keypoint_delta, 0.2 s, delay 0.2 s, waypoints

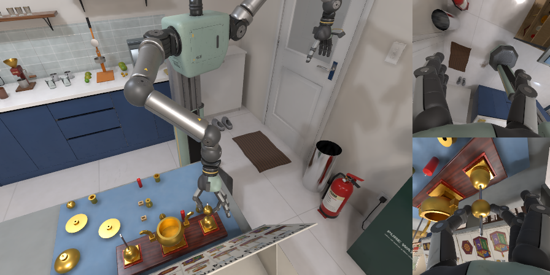R -17 744 478, -8 90 -43, 99 2 -15, 31, tips 0 -26 144, 23 77 145, 0 23 146, -23 81 144. L 564 389 1133, 0 100 0, -79 0 -61, 126, tips 0 76 145, 23 -74 147, 0 -74 147, -23 -74 147. Base. Camera 906, -2 63 78, 100 3 0

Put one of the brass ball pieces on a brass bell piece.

R500546501514500496486500500t500515495i500500500m500478492r500500500 L500500500 B500500500
